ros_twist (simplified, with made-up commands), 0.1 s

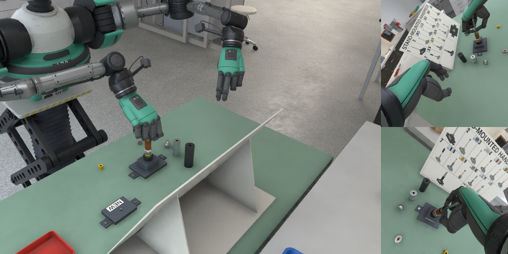R 502 11 102, -1 7 -100, 100 0 -1, 0, tips 17 36 104, 19 59 105, 6 43 72, -10 40 64, -21 39 58. L 563 263 175, 1 -1 -100, -58 82 -1, 28, tips 15 -25 124, 24 -69 126, 7 -68 125, -10 -40 66, -21 -39 59. Base. Camera 1066 -528 656, -51 66 -55, 76 64 6

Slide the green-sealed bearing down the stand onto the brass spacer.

right_twist: {linear: {x: 0.006, y: 0.003, z: 0.054}, angular: {x: 0.00, y: 0.00, z: 0.00}}
right_gripper: {position: 0.006}
right_thumb: {thumb_x: 0.001, thumb_y: -0.037, thumb_z: -0.006}
right_index: {index_x: -0.001, index_y: 0.032, index_z: -0.007}
right_middle: {middle_x: -0.010, middle_y: 0.000, middle_z: 0.008}
right_ring: {ring_x: 0.000, ring_y: 0.000, ring_z: 0.000}
right_little: {little_x: -0.001, little_y: -0.010, little_z: 0.008}
left_twist: {linear: {x: 0.000, y: 0.000, z: 0.000}, angular: {x: 0.00, y: 0.00, z: 0.00}}
left_gripper: {position: 0.028}
left_thumb: {thumb_x: 0.000, thumb_y: 0.000, thumb_z: 0.000}
left_index: {index_x: 0.000, index_y: 0.000, index_z: 0.000}
left_middle: {middle_x: 0.000, middle_y: 0.000, middle_z: 0.000}
left_ring: {ring_x: 0.000, ring_y: 0.000, ring_z: 0.000}
left_little: {little_x: 0.000, little_y: 0.000, little_z: 0.000}
cmd_vel: {linear: {x: 0.000, y: 0.000}, angular: {z: 0.00}}
